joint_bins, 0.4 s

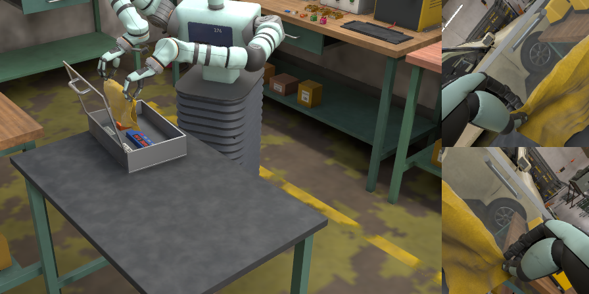R joints 143 62 -133 126 -140 87 -79, 504 -243 1058, 21 -15 -97, 78 -57 26, 0, tips 13 33 104, 19 44 105, 3 43 104. L joints 94 29 -63 77 75 -65 55, 624 -78 1058, 21 -15 -97, -78 57 -26, 1, tips 13 -35 103, 18 -47 104, 3 -50 105. Torso joints 230. Base. Camera 2135 793 1865, -81 -30 -50, -35 94 1

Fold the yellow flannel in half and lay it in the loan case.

127 127 134 145 133 133 140 0 128 128 128 128 128 128 128 128 128 122 142 125 159 132 112 148 0 128 128 128 128 128 128 128 128 128 128 128 128 128
